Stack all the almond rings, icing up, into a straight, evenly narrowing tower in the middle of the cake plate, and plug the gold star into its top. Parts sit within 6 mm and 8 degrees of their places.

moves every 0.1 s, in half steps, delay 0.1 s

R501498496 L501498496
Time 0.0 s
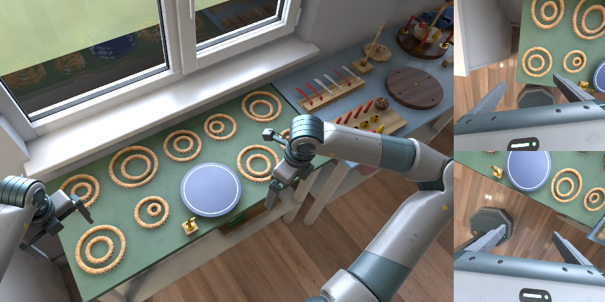C556 R548710357500600500566500575128e630656338 L401723324500600500566500575128e395663239

B501497498
B505490494
B509479489
R503502505 B514469484
B517460479
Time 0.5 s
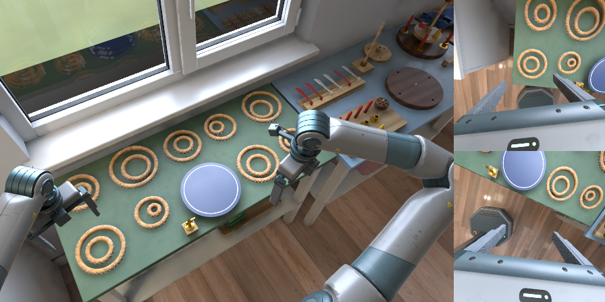C556 R554709362500600500568500574128e634656340 L405723333500600500568500574128e397663247

B520452474
B522447471
B524443469
B525441467
B525440467
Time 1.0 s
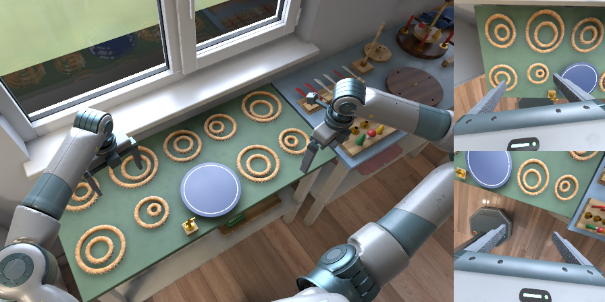C556 R581710389500600500575500566128e656656357 L430723375500600500575500566128e411663287

B524442468
B523445470
B521450472
B518457476
B515465481
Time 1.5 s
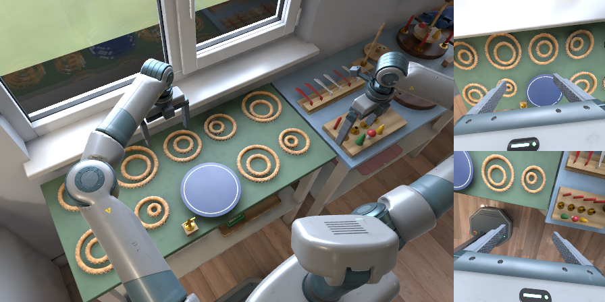C556 R613710413500600499582501557128e685656372 L462723417500600499582501557128e433663332

B511474486
B507485491
hold
hold
hold
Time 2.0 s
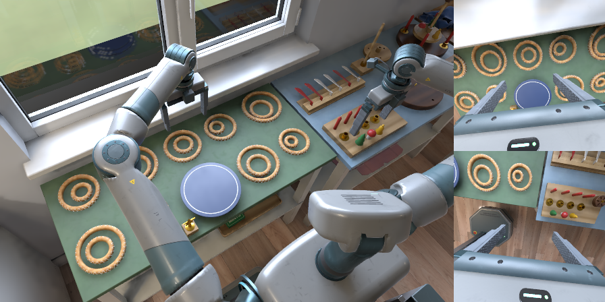C556 R624710419500600499584501554128e696655377 L473723429500600499584501554128e442663349

hold
hold
hold
hold
hold
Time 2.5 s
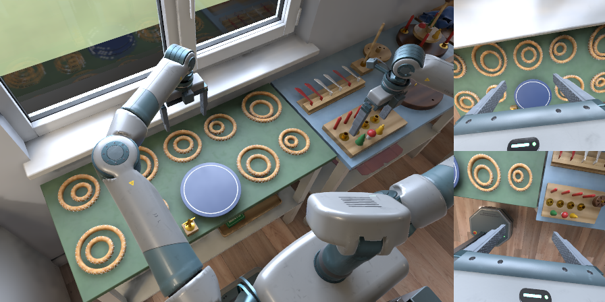C556 R624710419500600500584501554128e696656377 L473723429500600500584500554128e443663349

hold
hold
hold
E503500
E521502
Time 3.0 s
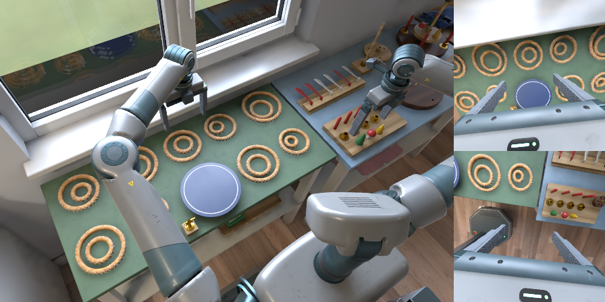C556 R623710419500600500584500554128e696656377 L473723429500600500584500554128e443663349

E552506
E583509
E601511
E598510
E575508
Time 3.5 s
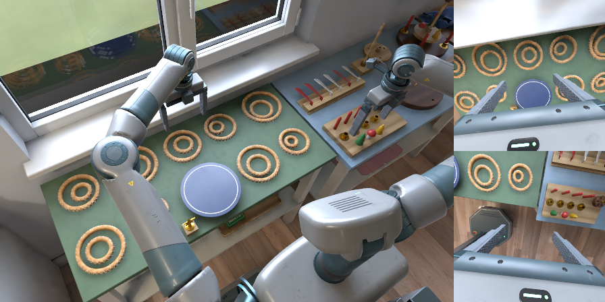C556 R623710419500600500584500554128e696656377 L472723429500600500584500554128e443663349

hold
hold
hold
hold
hold
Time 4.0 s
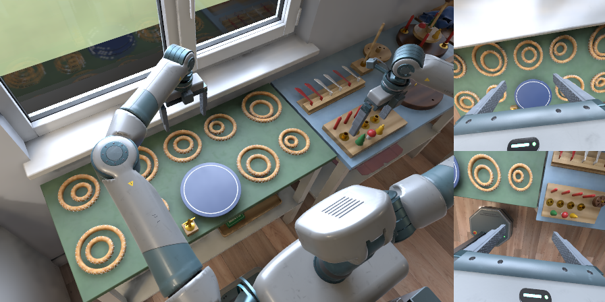C556 R623710419500600500584500554128e696656377 L472723429500600500584500554128e443663349

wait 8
R500500500
R501502506501504503500
R501506513500506504500e502524511
R502510523500510507500e502536515
R503514533499512509500e502552523
R501520543500516512500e503564525
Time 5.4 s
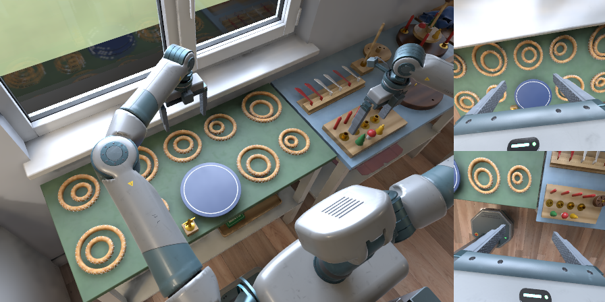C556 R624711421498600499586502551128e697658378 L472723429500600500584500554128e443663349

R498526551499518513500e499572532
R495532556497518512500e494578539
R489538562497518512500e486586548
R483542568495520511500e479590555
R474546574494520510500
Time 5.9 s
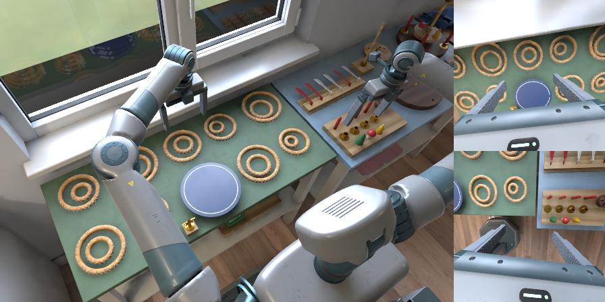C556 R623716432488599498591511540128e696672384 L473723429500600500584500554128e443663349

R465548577495520508500
R456550576494518506500e445582576 Le503502502
R446548577495516504500e436570578
R437542576494514501500e424560582
R428538575497512498500e416548584
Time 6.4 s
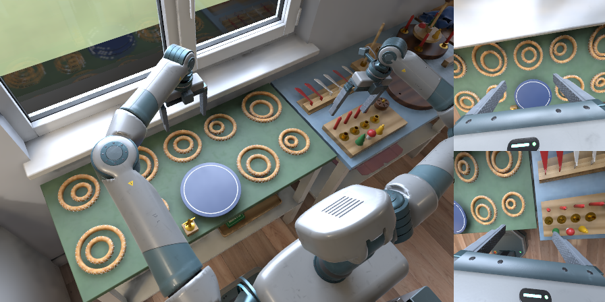C556 R616727448482598495594519527128e688689398 L473723429500600500584500554128e443663349

R422530574496512495500e410536582
R422522571498510492500e404524581
R419512567500508488500e402510575
R422504559503508488500e404498569
R425496554504506486500e406492561
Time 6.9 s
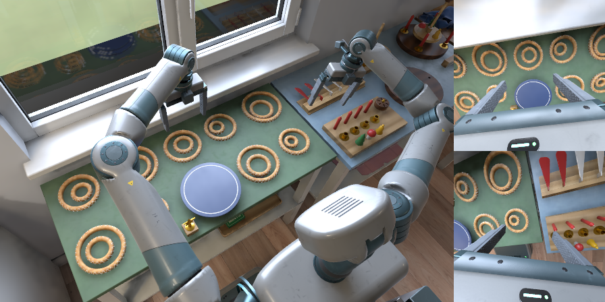C556 R601733464485599493597516519128e670696414 L472723429500600500584500554128e443663349

R432490551507506485500e411484555
R439484544507506485500e419480546
R445480538509506486500e425476540
R455480530508504488500e435480532
R463480524506504490500e446478525
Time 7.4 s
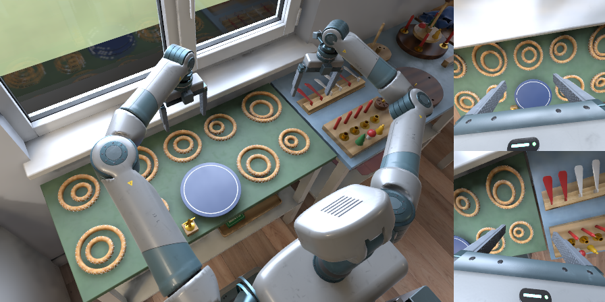C556 R587732475495600496599506515128e653693425 L472723429500600500584500554128e443663349

R472482518
R481486512505502496500
hold
hold
R498496499501500498500
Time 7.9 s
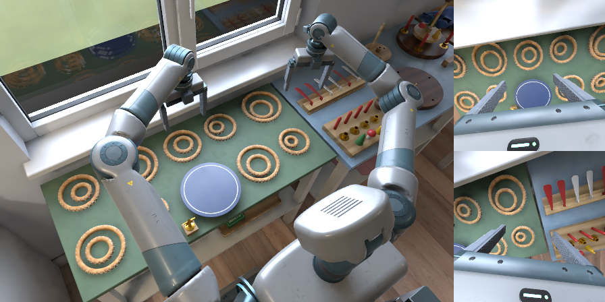C556 R582729479500600500599501513128e645689428 L472723429500600500584500554128e443663349

R499498497
hold
hold
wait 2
R499494494
hold
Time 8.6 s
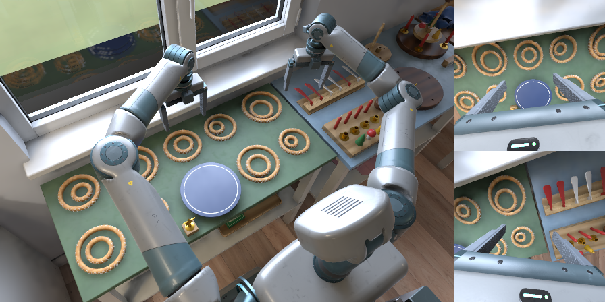C556 R582729479500600500599500513128e645689429 L472723429500600500584500554128e443663349

R499494494
hold
hold
R496508502500500500460e493496503 L486506491500500500460
R491522511500500500460e491494504 L472516485500498500460
R482546524500500500460e479504508 L446532470500494500460
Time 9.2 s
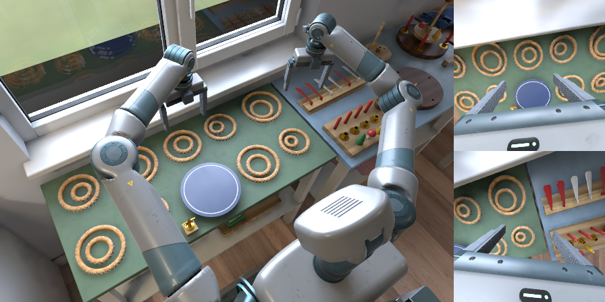C556 R581729479500600500599500513128e645689429 L472723429500600500584500554120e442663349

R473568539500500500460e467514510 L421546460500488500460
R466588550502500501460e452530517 L403558451500486500460
R463598555502500501470 L394564447500484500460
R462604556 L392566446500482500460
R464604557 L391566445500482500480
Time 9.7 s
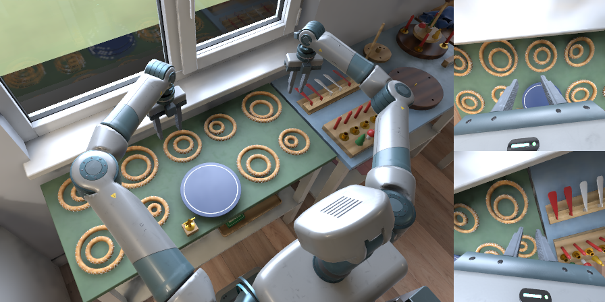C556 R576743487500600499599500513029e638692431 L457733421500600500580500560048e431668340

R467604552 L392566443500482500500
R471600546 L390568442500482500500
R478582531 L389568444500482500500
R488560516 L389568444500482500500
R494532506 L391568445500482500500
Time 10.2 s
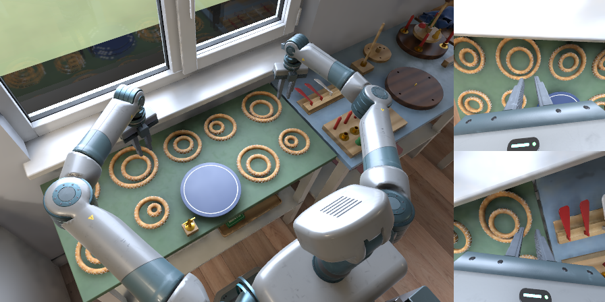C556 R569764497500600499599500513029e626700433 L434747411500600500572500570028e418677327

L393568444500482500500
L397570446502484501500e470538455
L405572452502486501500e478534460
L430566465502490501500e486530477
R501498498 L458554476e494532491
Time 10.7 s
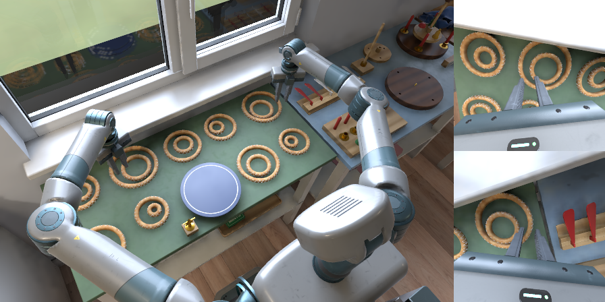C556 R569769498500600500599500513029e625702433 L413761400500600500563500578028e410684315

L483532489
hold
L498504496
hold
hold
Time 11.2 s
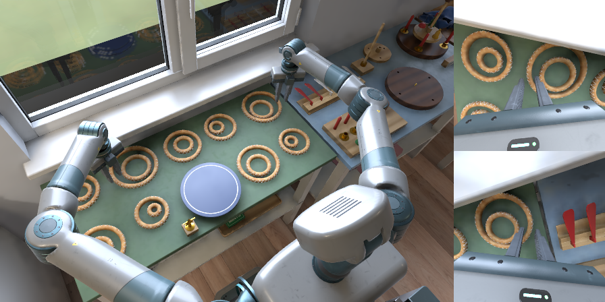C556 R569769498500600500599500513029e625702433 L407769398500600500561500579028e409688313

hold
hold
hold
L502496497
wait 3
L501510498498498499497
L502524501498498499497
L502540501
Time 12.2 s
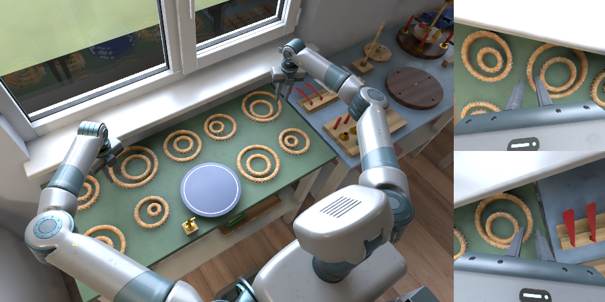C556 R569769498500600500599500513029e625702433 L407769397500600500561500579028e408688313

L502546501500500500497
L501542498
L501532498
L501518498
L501510498
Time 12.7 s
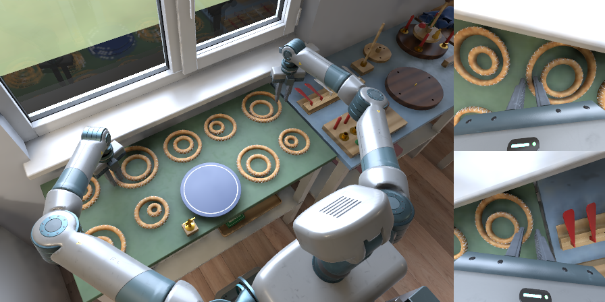C556 R569769498500600500599500513029e625702433 L408777398500600499561500580022e409693314

hold
hold
hold
L501498498500500500497
L501498498500500500497
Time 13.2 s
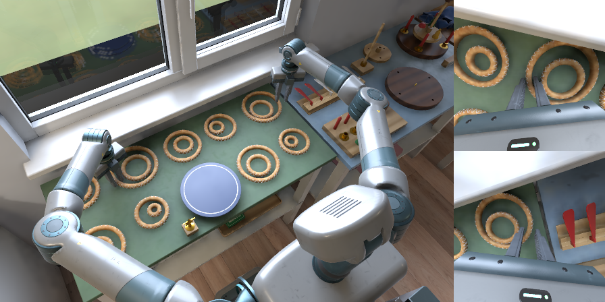C556 R569769498500600500599500513029e625702433 L408779398500600499561500580022e410693314

L501498498500500500497
hold
L499498497502500501497
hold
L499490497500500500497
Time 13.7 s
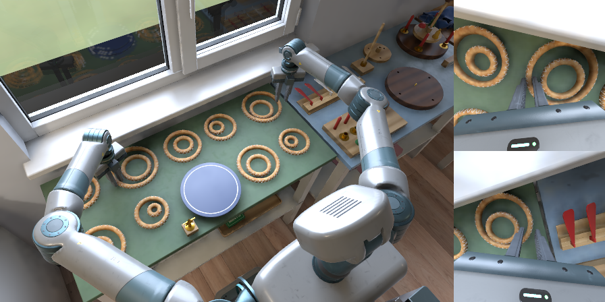C556 R569769498500600500599500513029e625702433 L408779398500600500561500580017e410693314

L499474497500500500497
L513456494500500500497
L536440488500500500497
L567440476500500500497
L598452465500500500497
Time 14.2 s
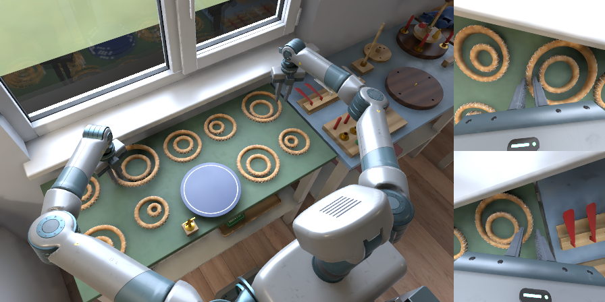C556 R569769498500600500599500513029e625702433 L411772397500600499561501580017e409691313

L621468456500500500497
Re490504501 L633478452501500498497e495482490
L638484450501500498497
L640486451499500497497
L641488450499500497497
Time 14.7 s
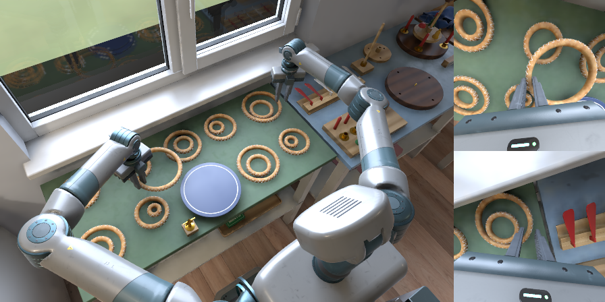C556 R569769498500600500599500513029e625702433 L435766389499600500561500580017e407685309

L641490450499500497497
L641492450499500497497
L643494451499500497497
L640498451499500497497e527502550
L637504452499500497497e535500560
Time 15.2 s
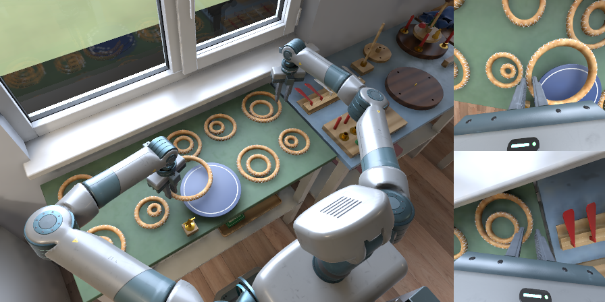C556 R569769498500600500599500513029e625702433 L464765379499600500560500580017e409684314

L614512459498500499497e531510555
L579524469499500497497e525520539
L544526483499500497497
L518518490501500498497
L505506496501500498497
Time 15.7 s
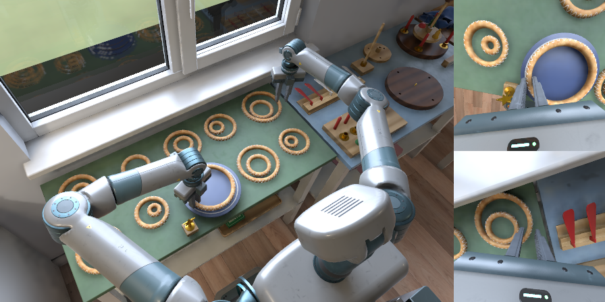C556 R569769498500600500599500513029e625702433 L482769373500600499560501580017e415686323

hold
hold
R498510499501500498497 L501502498499500502500
R499524502501502498497 L500504500
R497538501501502498497 L500508500
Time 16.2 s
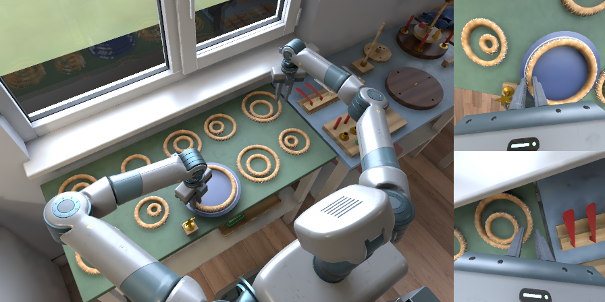C556 R569770499500600500599500513026e625702433 L483769373500600499560501580017e415687324

R500544500500500500496 L498508499499500502500
R499540497500500500500 L499506497
R499530497
R499518497
hold
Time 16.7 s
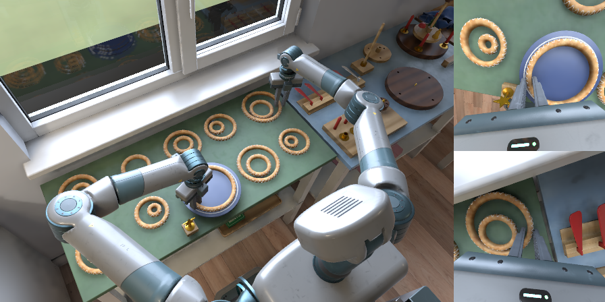C556 R569778499500600500599500513022e623706433 L483771373499600499560502580017e416688325

hold
R499500497
R499498497500500500497 L499500497500500500513
hold
R499496497500500500497
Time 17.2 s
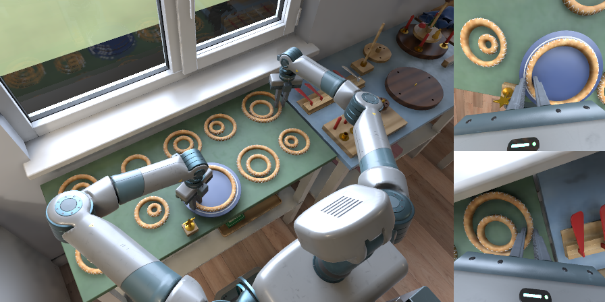C556 R569779499500600500599500513019e623707433 L483771373499600499560502580030e416688325

hold
R499496497500500500497
hold
R499494497500500500497 L499496497
R499480497500500500497 L499484497
R497462493500500500497 L498470496
R488444474502500501497 L484454492
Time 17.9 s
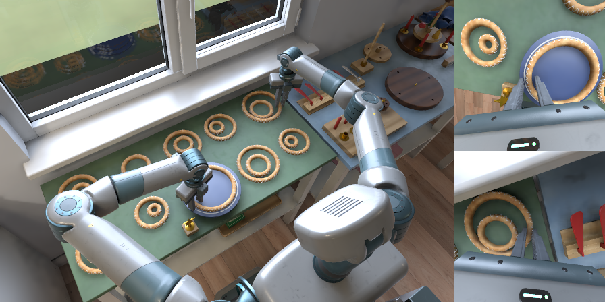C556 R569778499500600500599500513015e623706433 L483770373499600498560502580030e416687325

R475438446502500501497 L463448484
R458444414500500500497 L430458472
R446460387500500500497 L404474461
R438472370498500499497 L382490454
R435480364498500499497 L376498452501502498500e450496385
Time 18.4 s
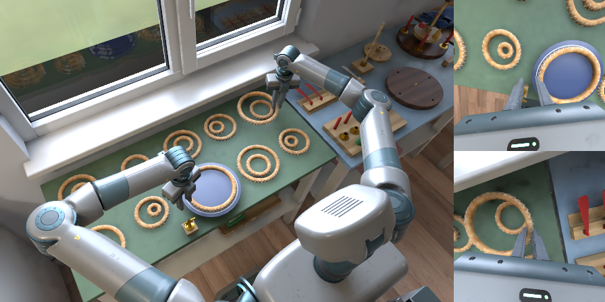C556 R562768485500600501599500513015e628703432 L471762369499600499560502580030e410683316

R433482363497500501497e501508498 L375502451
R434484361499500502497e493508500 L375502451
R434484361499500502497e482506503 L375502451
R432486360497500501497 L373502450502500501500
R432488360497500501497 L373502450
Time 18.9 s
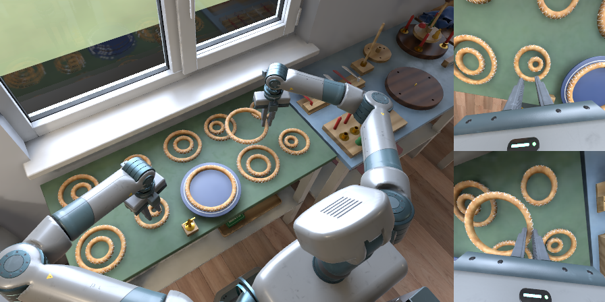C556 R548765458500600501599499512015e630705432 L445763359500600499561500579030e401682291

R432488360497500501497 L375502451
R434488361497500501497 L381510453
R434490361497500501497 L392518457
R433490363497500501497 L421528468
R433492363497500501497e416510506 L453532480
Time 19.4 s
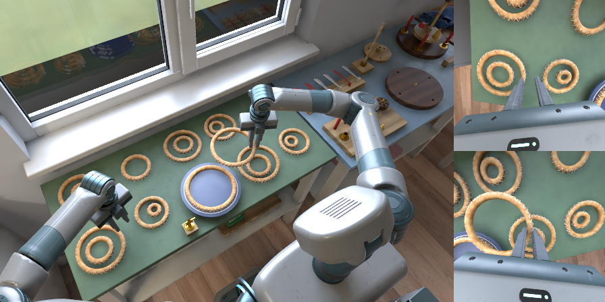C556 R534762430501600501599499512015e620707433 L421765350500600500561500579030e397684270

R435492364499500502497e404488505 L480524490
R436492365499500502497e401486503
R438496366499500502497e391490497
R441504373497500501497e392508491 L503500499
R455516403497498501497
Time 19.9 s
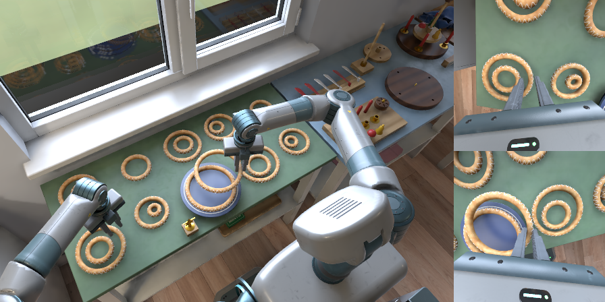C556 R520762402500600501599500512015e600706434 L417769348500600500561500579030e397686267

R471526437499500502497
R489524469499500502497
R497514486499500502497
R500504496499500502497
hold
